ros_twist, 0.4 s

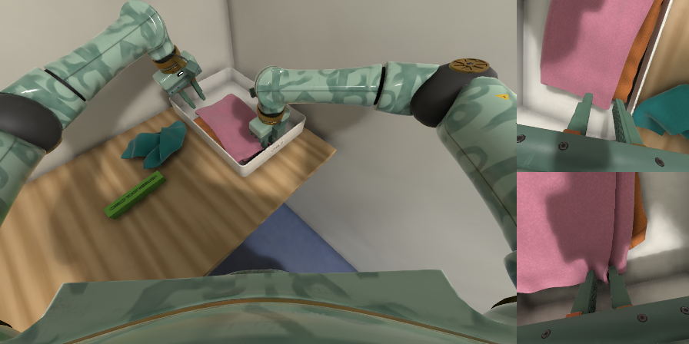R 537 -42 27, 9 1 -100, 66 -75 5, 18. L 651 176 101, 12 -21 -97, -64 73 -24, 30. Base. Camera 163 -2 484, 50 -2 -87, -3 -100 0

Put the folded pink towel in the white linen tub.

right_twist: {linear: {x: -0.002, y: 0.005, z: 0.007}, angular: {x: -0.29, y: -0.24, z: 0.00}}
right_gripper: {position: 0.018}
left_twist: {linear: {x: 0.000, y: 0.000, z: 0.000}, angular: {x: 0.00, y: 0.00, z: 0.00}}
left_gripper: {position: 0.030}
cmd_vel: {linear: {x: 0.000, y: 0.000}, angular: {z: 0.000}}
